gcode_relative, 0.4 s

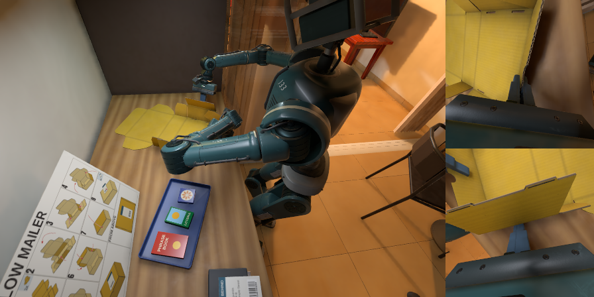R 491 -133 76, -3 37 -93, 100 7 0, 0. L 366 25 39, 50 -15 -85, -87 -11 -48, 3. Base. Camera 84 661 743, 22 -63 -74, -92 -39 6

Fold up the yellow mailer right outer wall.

T1 G91 G1 X20.5 Y-34.5 Z4.7 A-3.7 B2.7 C-15.2 S0.3
T2 G91 G1 X1.2 Y0.0 Z0.0 A-0.1 B0.4 C0.0 S3.3
